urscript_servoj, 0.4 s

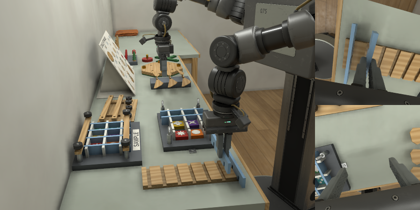R joints 117 46 -118 124 -73 11 6, 441 -309 923, 0 0 -100, -34 -94 0, 85. L joints 103 32 -118 101 -68 7 48, 530 259 845, 0 0 -100, 94 -33 0, 7. Torso joints 664. Base. Camera 982 857 1304, -37 -85 -39, -91 41 -4
servoj([2.0464, 0.7950, -2.0536, 2.1724, -1.2774, 0.1949, 0.1004]) # right
rq_move(59) # right
servoj([1.8044, 0.5613, -2.0523, 1.7651, -1.1846, 0.1233, 0.8441]) # left
rq_move(239) # left
set_torso([0.664])
set_base([0.000, 0.000, 0.0000])

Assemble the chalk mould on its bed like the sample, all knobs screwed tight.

servoj([2.0470, 0.7966, -2.0536, 2.1740, -1.2776, 0.1947, 0.1003]) # right
servoj([1.8846, 0.3920, -2.0052, 1.7774, -1.2086, 0.2227, 0.5795]) # left
rq_move(255) # left
